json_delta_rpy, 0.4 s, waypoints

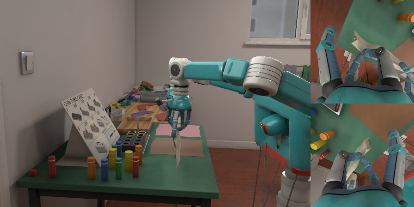R 526 -71 191, 4 0 -100, -93 37 -4, 0, tips 0 -10 120, 75 0 122, 0 1 118, -75 0 122. L 542 115 189, 3 -1 -100, 93 -36 3, 0, tips 0 10 120, 75 0 121, 0 -2 118, -75 0 122. Base. Camera 715 1148 481, -8 -98 -19, -100 8 1

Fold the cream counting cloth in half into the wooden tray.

{"right": {"position": {"x": 13.4, "y": -56.1, "z": 2.4}, "rotation": {"roll": -0.3, "pitch": -5.0, "yaw": 6.5}, "thumb": {"thumb_x": 0.0, "thumb_y": 27.5, "thumb_z": -24.5}, "index": {"index_x": -0.3, "index_y": 0.0, "index_z": 0.1}, "middle": {"middle_x": 0.0, "middle_y": -33.7, "middle_z": -41.4}}, "left": {"position": {"x": -7.7, "y": -54.4, "z": 1.4}, "rotation": {"roll": -1.1, "pitch": -4.8, "yaw": 6.7}, "thumb": {"thumb_x": 0.0, "thumb_y": -14.4, "thumb_z": -9.4}, "index": {"index_x": 0.1, "index_y": 0.0, "index_z": -0.1}, "middle": {"middle_x": 0.0, "middle_y": 19.9, "middle_z": -16.2}, "ring": {"ring_x": -0.1, "ring_y": 0.0, "ring_z": -0.1}}}
